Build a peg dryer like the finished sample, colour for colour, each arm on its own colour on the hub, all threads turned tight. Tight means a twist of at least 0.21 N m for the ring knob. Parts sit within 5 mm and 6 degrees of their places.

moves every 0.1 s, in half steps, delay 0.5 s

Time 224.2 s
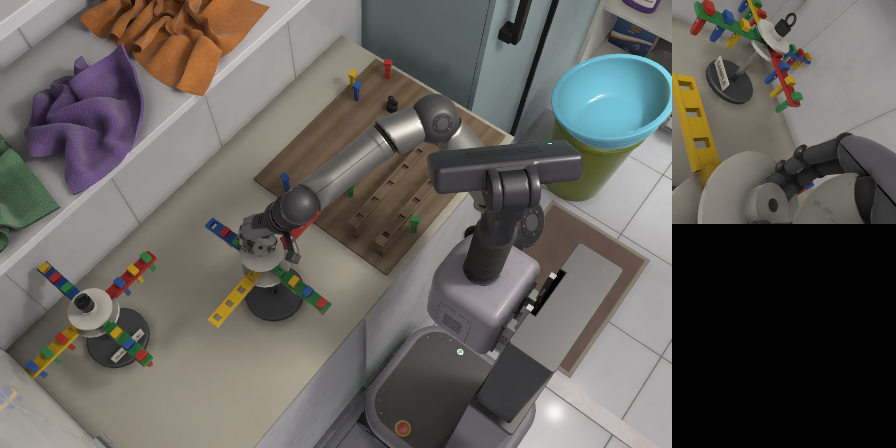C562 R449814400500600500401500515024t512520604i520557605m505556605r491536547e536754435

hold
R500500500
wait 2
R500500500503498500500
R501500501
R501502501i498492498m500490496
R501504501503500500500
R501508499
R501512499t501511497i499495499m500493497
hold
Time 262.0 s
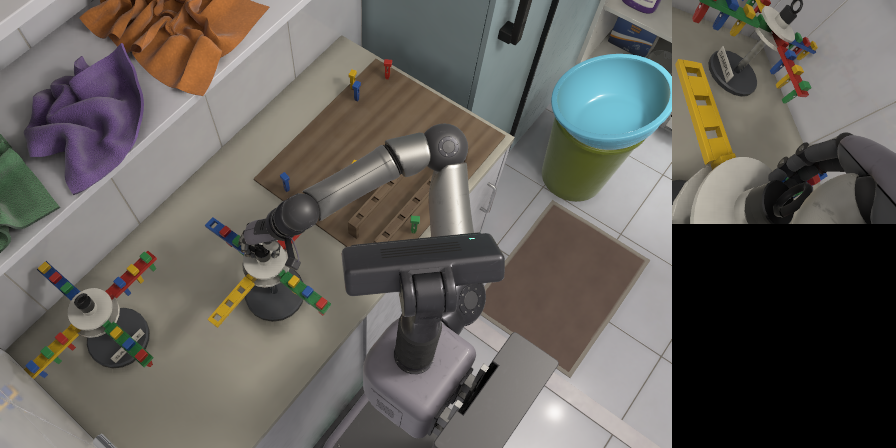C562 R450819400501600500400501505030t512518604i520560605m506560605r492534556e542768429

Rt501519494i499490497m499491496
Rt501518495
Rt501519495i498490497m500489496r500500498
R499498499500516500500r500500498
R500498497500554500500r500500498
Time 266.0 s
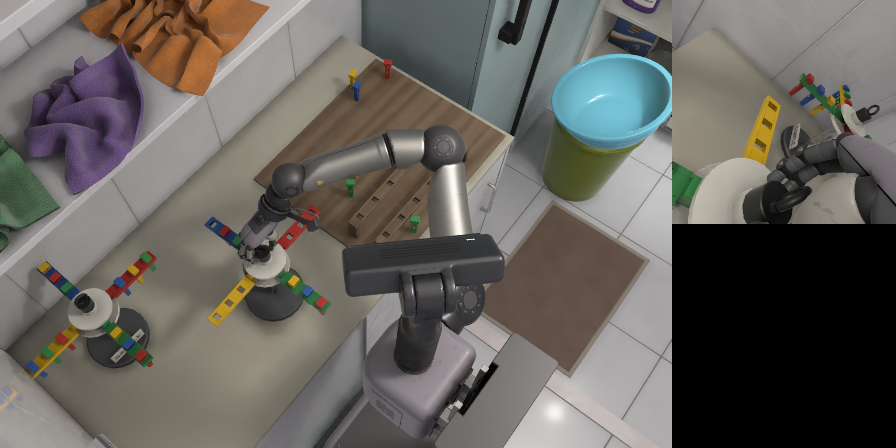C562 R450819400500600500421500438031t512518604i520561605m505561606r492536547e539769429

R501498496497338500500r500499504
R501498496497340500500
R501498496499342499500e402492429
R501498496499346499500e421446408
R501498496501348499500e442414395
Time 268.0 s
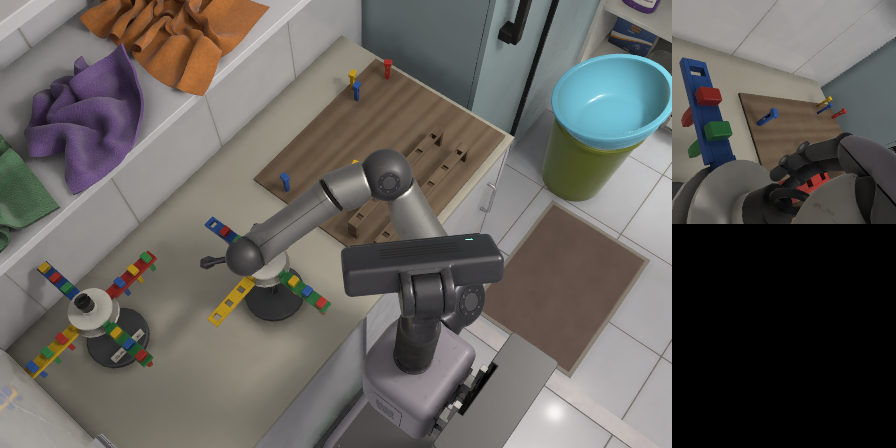C562 R449820401500600499494501600038t512514604i520565605m505564606r492533555e517751406

R499498499503430503500t500506500i500494500m500494500
R500500497501460501500t500506500i500494500m500494500
Rt500505500i500494500m500494500
Rt500503499i499498499m500498499
Rt500511497i499495498m500495497r500500499
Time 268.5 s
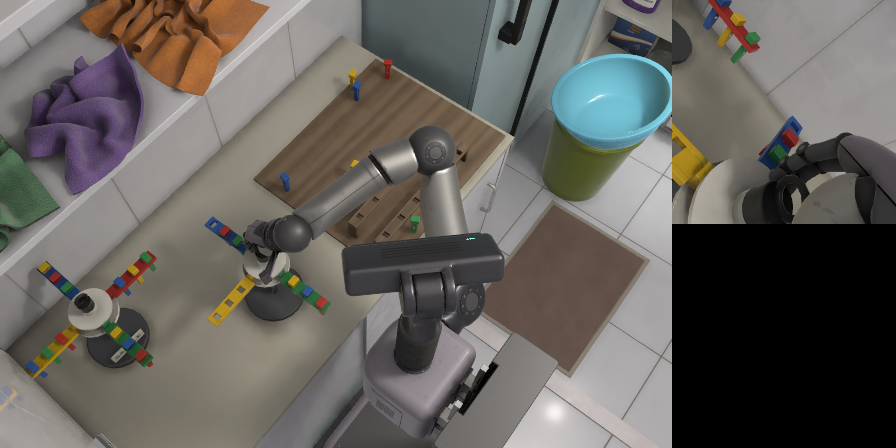C562 R450819401501600500414501551031t513517605i520561605m505560606r492533555e536759422

Rt501518494i498492497m500492496r500500497
Rt501521493i499490497m500490496
Ri499489497
Rt501519494m500490496r500500498
Rr500500498
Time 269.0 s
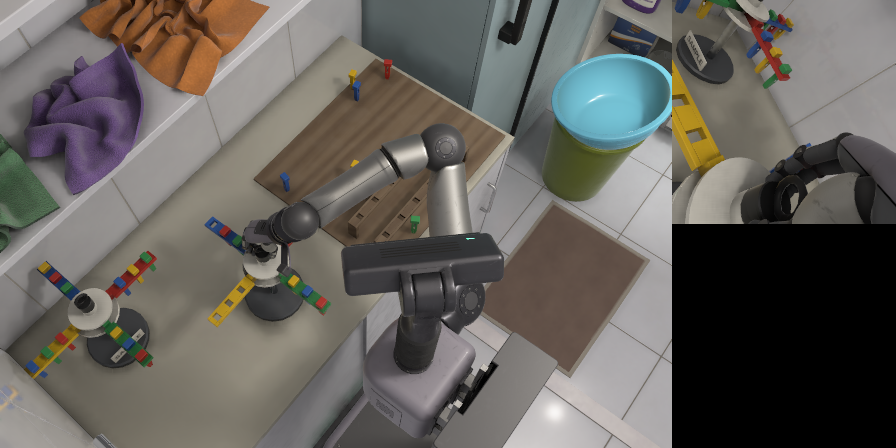C562 R450820401500600500406500535025t513520605i520558605m505557606r492533555e539762425

R498498496r500500498
hold
R497496494r500500498
hold
hold
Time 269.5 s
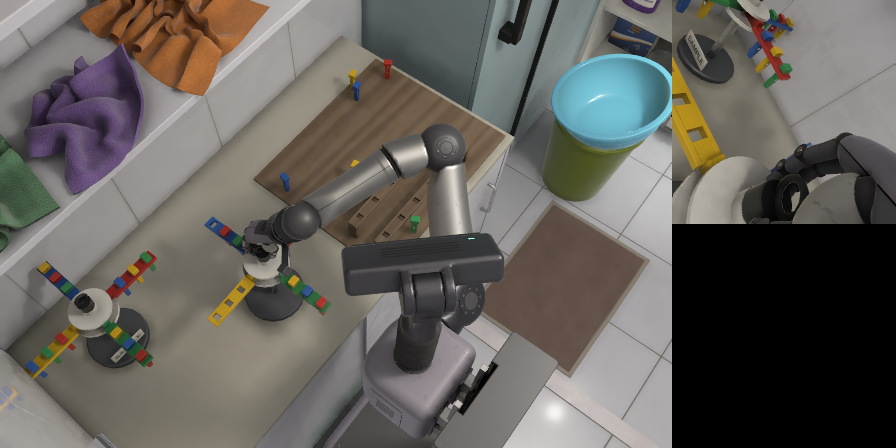C562 R450820401500600500407500536023t513521604i521557605m505557605r492534551e539762425

R498498496500522500500t502520494r500501498
R498498496500550500500t504528489i497485496m499486494r500501499
R498498496500590500500t505533486i497483495m499483493r500501499
R498498496500622500500t506534485i497482494m499482492r500501499
R500500497500644500500
R500500497503656500500t507534485r500501499
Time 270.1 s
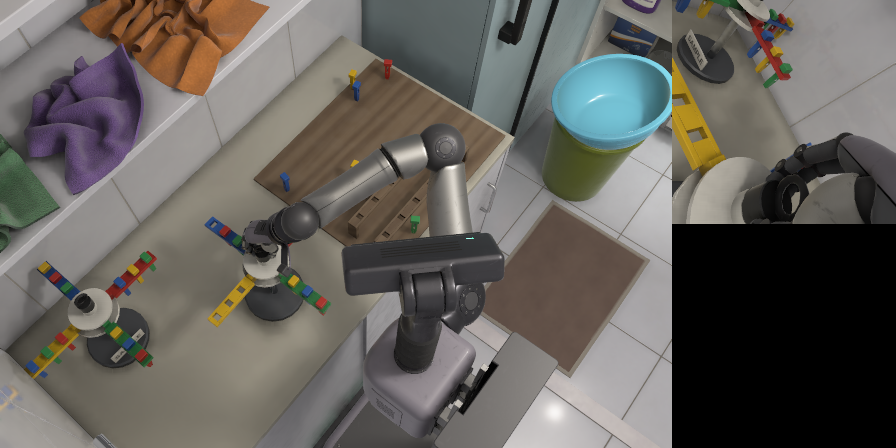C562 R450820401500600500407500536023t512521604i521557605m505556605r492534549e539762424

R500500497503660500500
R500500497503662500500
R500500497503662500500
R500500497501662499500
R500500497501662499500
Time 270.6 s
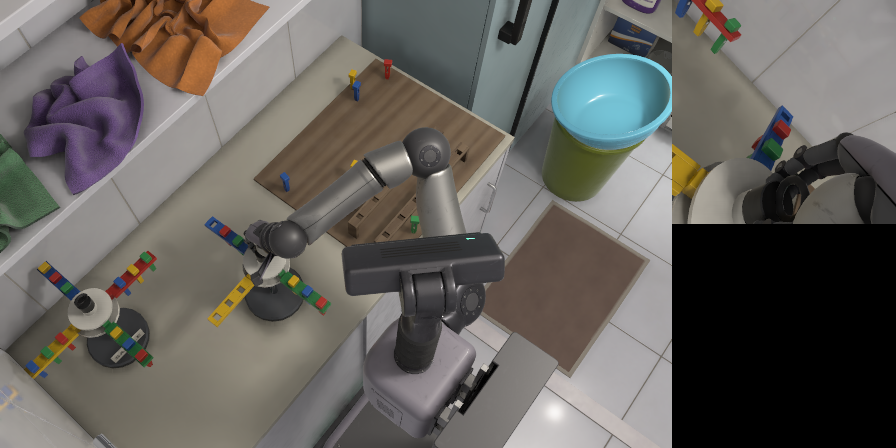C562 R450820400500600499448501585022t510522604i520556605m504556605r492535547e525752412

R500500497501662499500
R500500497501660499500
R500498497501656499500
R500498497500636497500
R500498497499612499500
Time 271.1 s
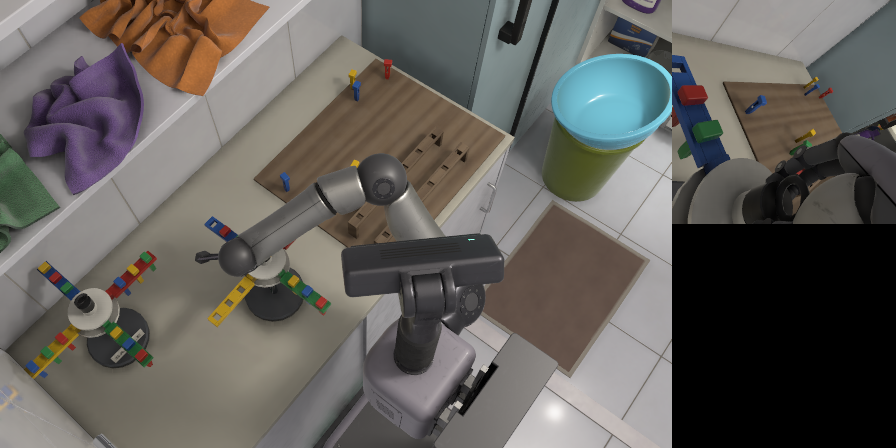C562 R450820400499600500549501587022t511522604i520556605m504555605r492536547e505754399

R500498497500592500500
R500498497500582500500
R500498497500578500500e513518536
R500498497500578500500e520522549
R500498497500576500500e526526557
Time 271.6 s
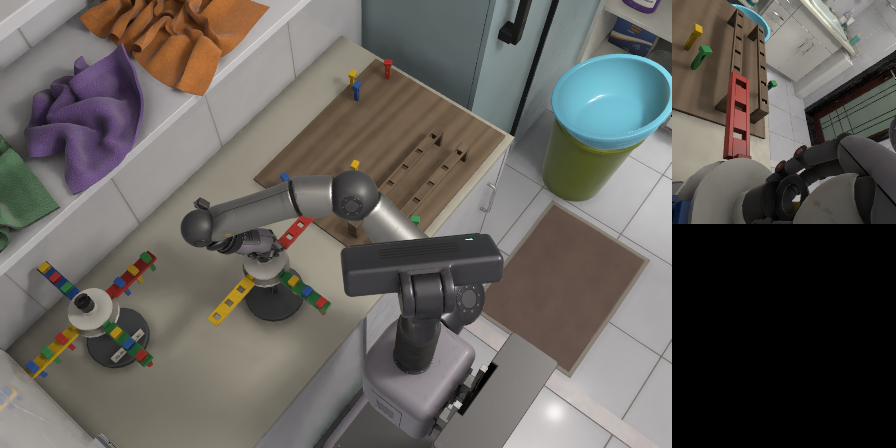C562 R450820400500600500600500505022t511522604i520556605m504555605r492536547e497761399

R500498497500576500500t506531487i498483494m501486494e532526560
R500498497500576500500t507534484i497482493m501484493e538524559
R500498497500578500500e543524559
R501498499500578500500e549524559
R501498499500578500500t507534485e553524557
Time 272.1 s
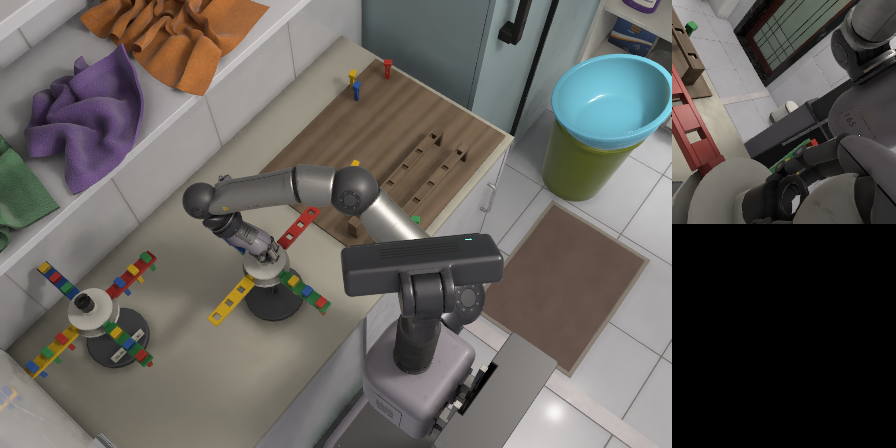C562 R450820400500600500588500452022t511522604i520556605m504555605r492536547e500765406

R500498497500578500500e556526554
R500498497500574500500e557526550
R500498497500562500500t510534484
R500498497500492500500e493496493
Rt513534485i498483494m499482492e477490481
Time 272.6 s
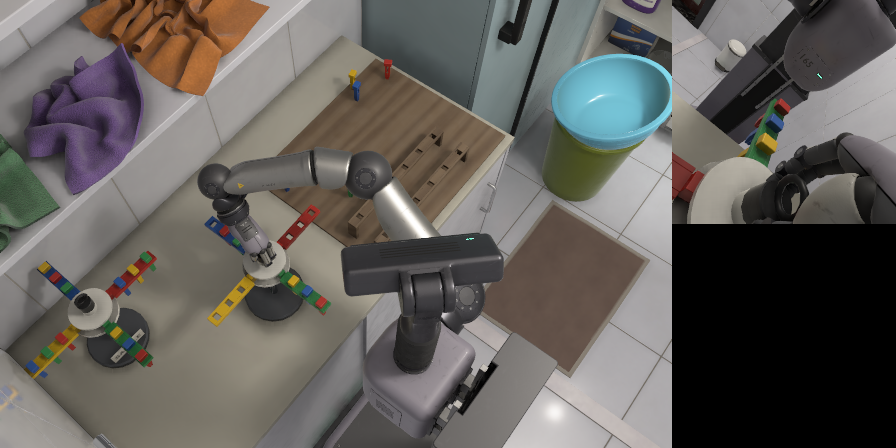C562 R450820400500600500553500415022t510522604i519556605m505556605r492536547e508770417

hold
hold
hold
R501498499501510499500t510536483i497481493e506506508
R503500500501522499500t510537482m499482491e518514519
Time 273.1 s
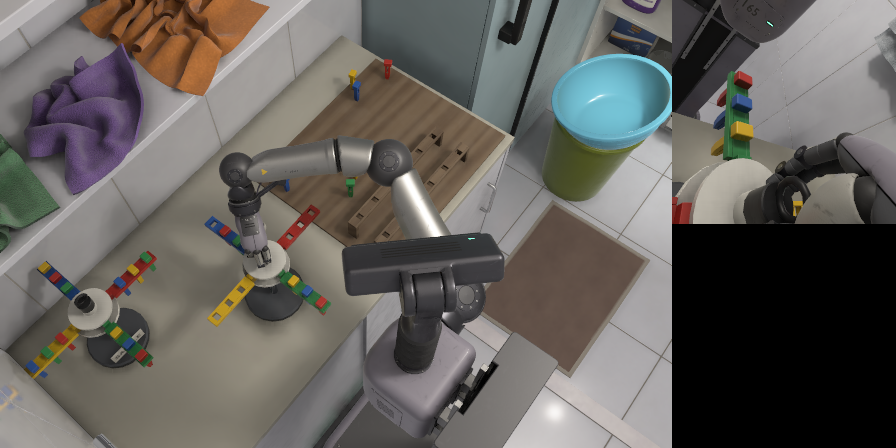C562 R450820400500600500525500403021t507522604i519556605m505556605r492536547e513772422

R503500500501530501500
R503500500501534501500t511537482e529520527
R503498500500534500500m498481491e528522526
R501498499500532500500e526524524
R501498499500524500500
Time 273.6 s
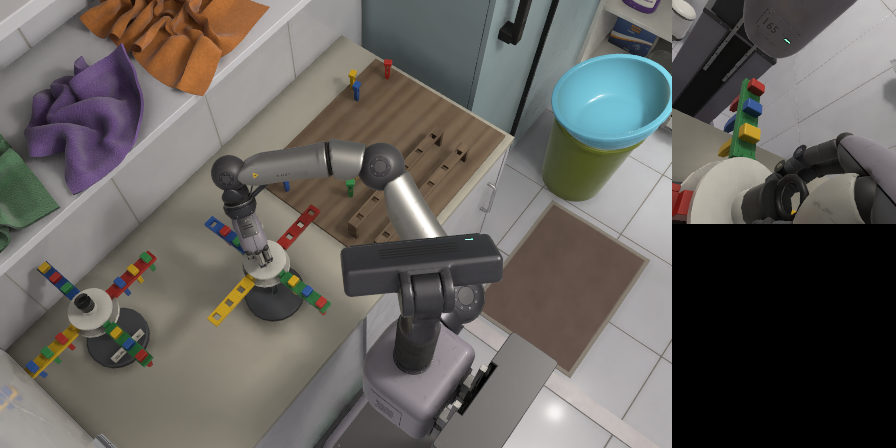C562 R449820400500600500532500405022t511522604i521556605m506556605r492536547e512772422

R500498497501518501500t515537482
R500498497500512500500e510510509
R500498497500510500500
R501498499500510500500t517537481
hold
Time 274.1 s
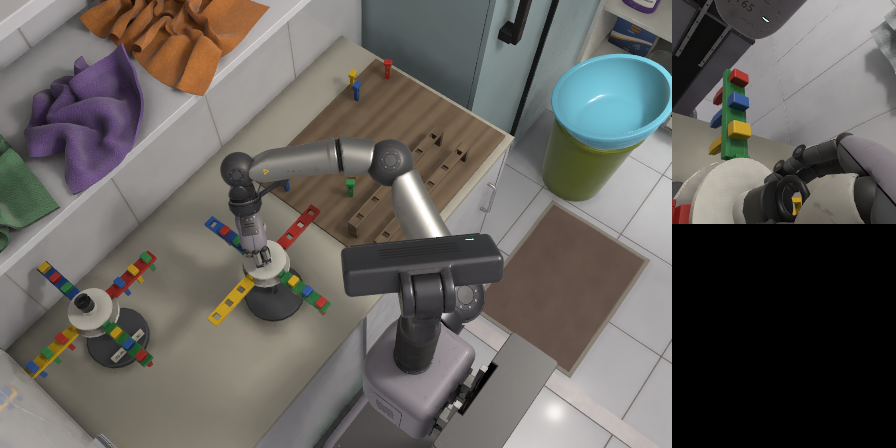C562 R450820400500600500513500401021t508522604i521555605m505556605r492536547e517776426

R500498497500498500500
hold
Rt517537481i496480492
hold
hold
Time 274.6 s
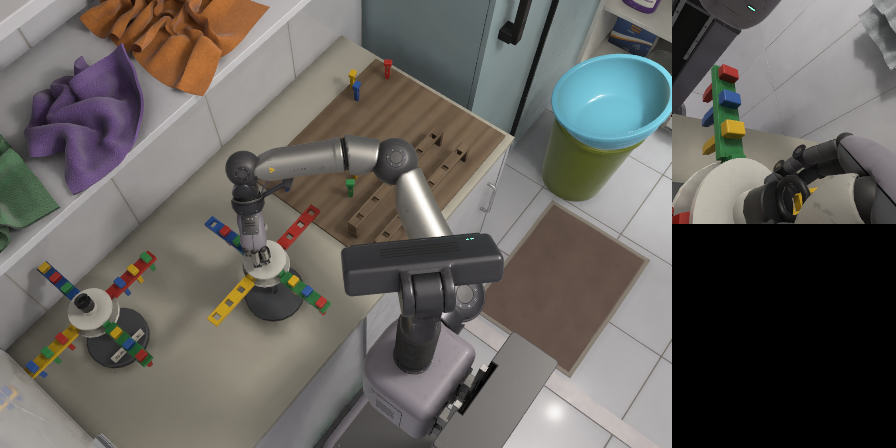C562 R450820400500600500506500400021t508522604i521555605m504556605r492536547e519777427

R503498497500498500500t511522493i497489497m500489496
R503498497500494500500t501502500i500499500m500499500
R503494497t500499500i500501500m500501500
R501490499501496501500t500498500i500503500m500503500
R500474497t501497500i500504500m500503500
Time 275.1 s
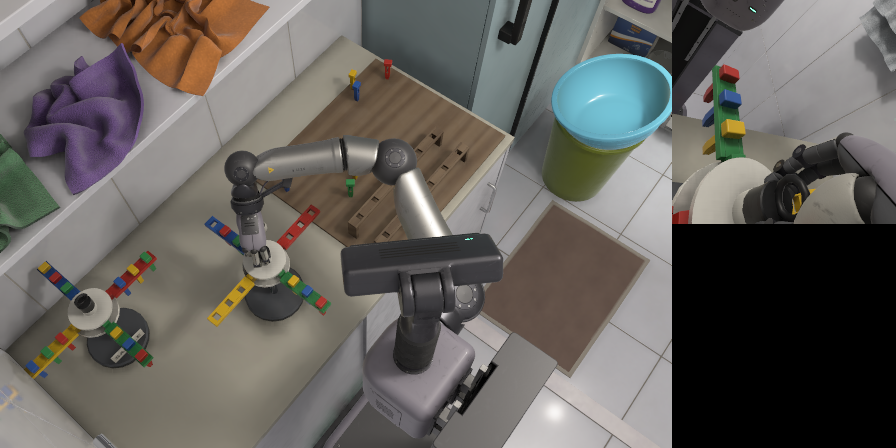C562 R450820400500600499508499400021t509522604i521555605m504556605r492536547e518777427

R500458497t502494500i500507500m500507500r500499502
R500442497t503492500i499507500m500508500r500499504
R500436497t503495500i499504500m501505499r500498506
R500450497t502499500i499502500r500499505
Rm501499500r500499504
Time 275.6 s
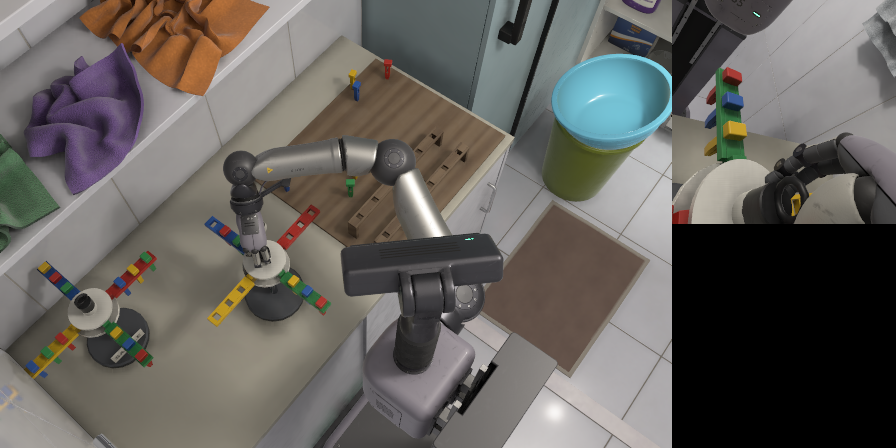C562 R450819400500600500511500401028t508518604i521559605m504559606r492536547e517777427

Rt501501500r500500503
hold
hold
hold
R509478511500494500500t500505500i500495500m500494500
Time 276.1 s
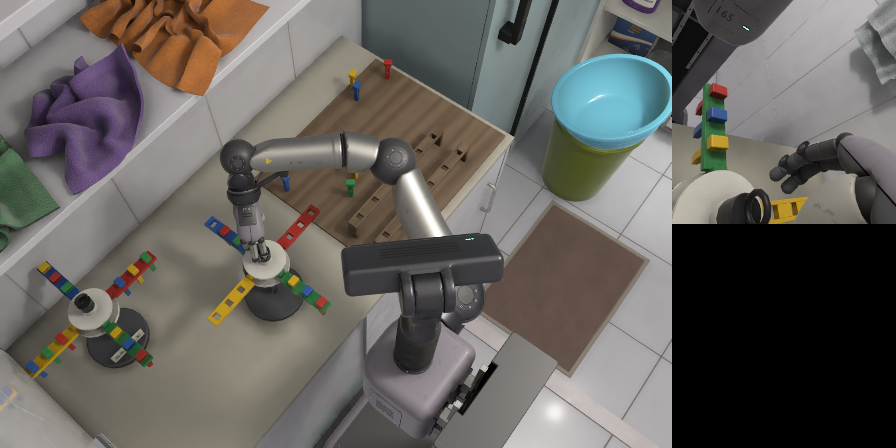C562 R450809400500600500511500401040t512513604i520565605m505566605r492534553e517773425

R521464530500488500500
R544478570500476500500t500505500i500494500
R567508608501464499500t501500500i500499500
R585540635501454499500t501507499i499496499m500495499
R592558648501450499500t500502500i500499500m500499500
R595566650500448497500t500506499i499496499m500497499e536514517
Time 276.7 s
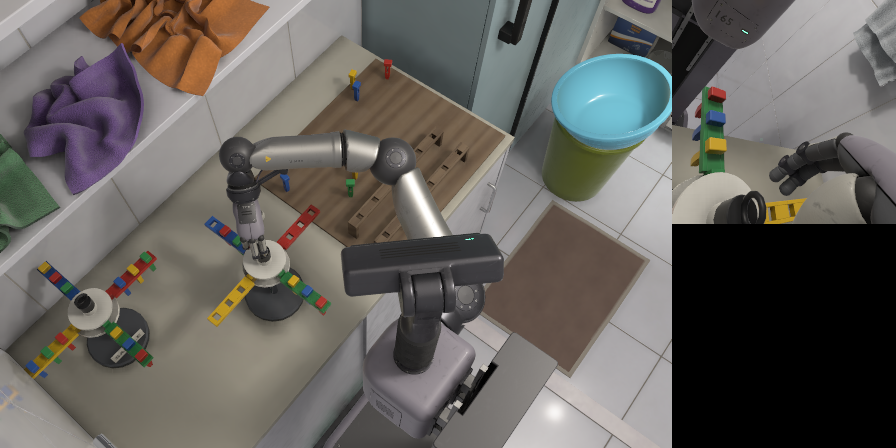C562 R451807402500600500513500401032t512516604i520562605m505561606r492534555e517773425

R595568650500448497500t500499500i500501500m500502500e523484499
R595568650500448497500e506464484
R597566652500448500500t500498501e492466482
R600564654501448501500e484484488
R601564656503448500500e482514502
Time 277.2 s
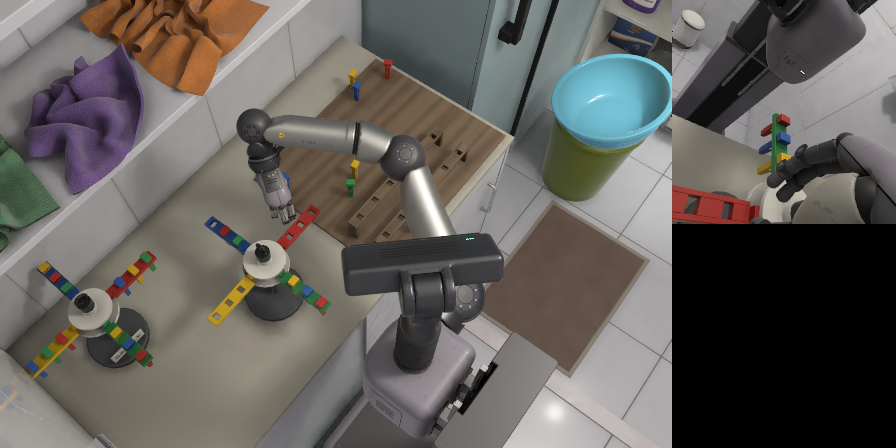C562 R465813426500600500540500408023t513521604i520558605m505557605r492534555e524777429

R600566654503448500500e484540512
R595574648501448499500
R579590624501452499500
R560604594503458497500
R538604556504470498500
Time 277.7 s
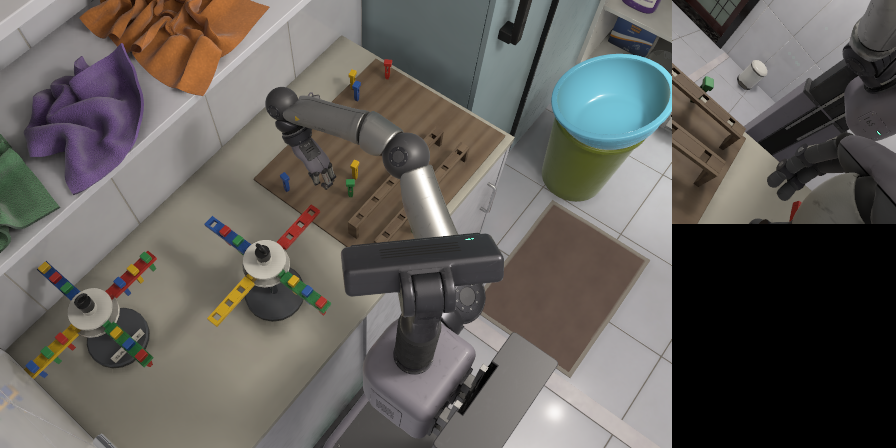C562 R483826455500600499568499427026t513520605i520559605m505558605r492534555e523773427

R521592527
R507562510
hold
hold
R500502497
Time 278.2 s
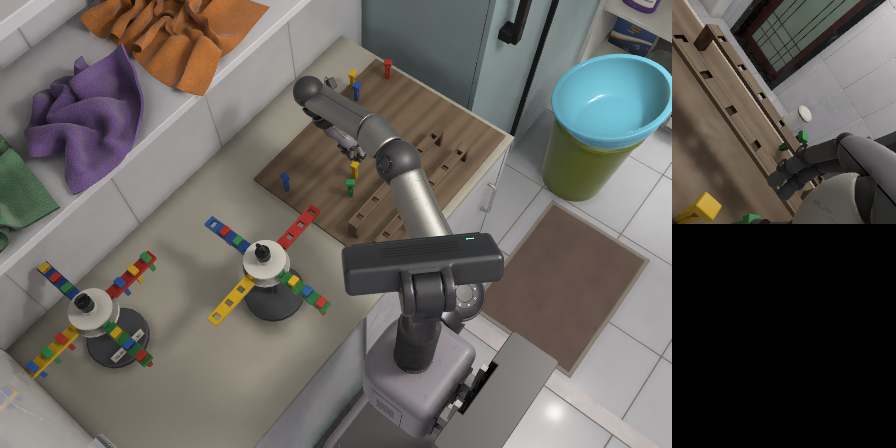C562 R497843478501600499586499449026t513520605i520559605m505558605r492534555e520786431

hold
hold
R500510497
R500520497499498501500
R500528497
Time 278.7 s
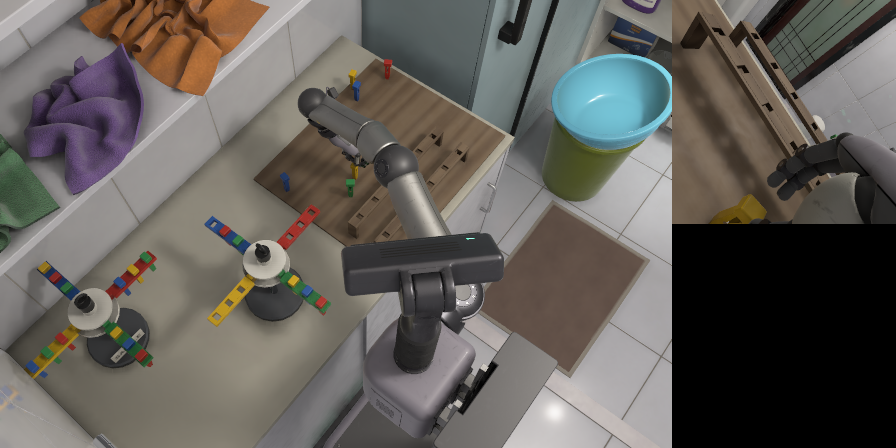C562 R498851479501600500588500452026t513520605i520559605m505558605r492534555e520790432

R500528497t500505500i500497500m500496500
R500522497t500506500i500496500m500495500
R500514497t500506500m500495500
Rt500505500i500496500m500495500
Rt500505500i500496500m500495500
Rt499500500i500496500m500497500
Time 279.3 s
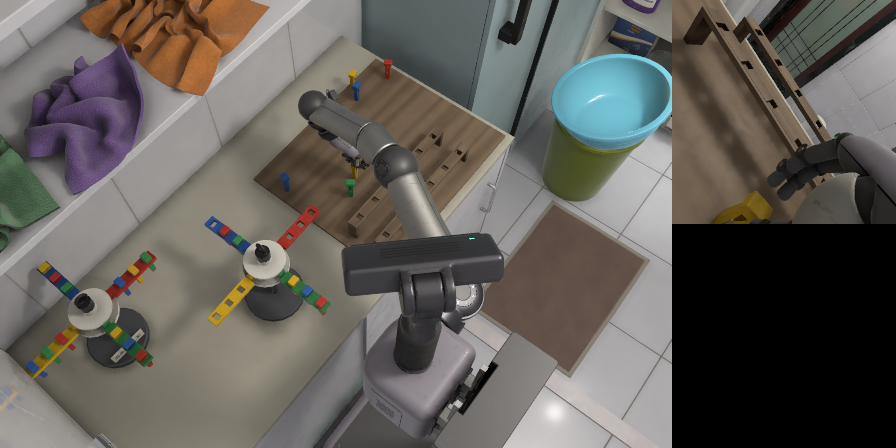C562 R498854479500600500588500453026t513520605i520559605m505558605r492534555e520792432

Rt500504499i499500500m500499499
Rt501510497i499498499m500497498r500500499
Rt502516495i499496499m499495498r500500497
R498494496500498500500i500494498m499493497
R488474489500484500500t501514495i500493498m499492497
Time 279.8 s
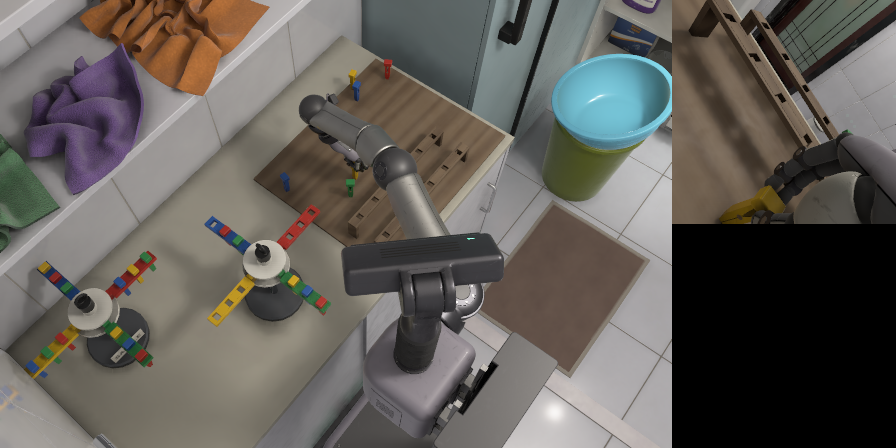C562 R498857479500600500588500453013t513527605i520553605m505552606r492534555e519793432

R474450478500466500500r500500498
R450434462500440500500m500492497r500500498
R429428448500418500500r500500498
R412430436500404500500
R405432432500398500500r500500498
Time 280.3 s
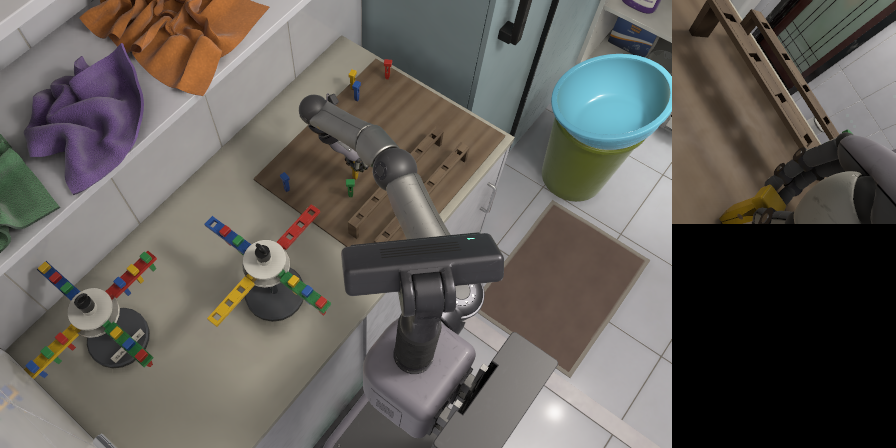C562 R498857479500600500589500454011t513529604i520553605m505552605r492534553e519792432

R401434430500396500500e485422457
R399436429500394500500
R401436428500394500500r500501499
R401438428500394500500
R401438428500396500500
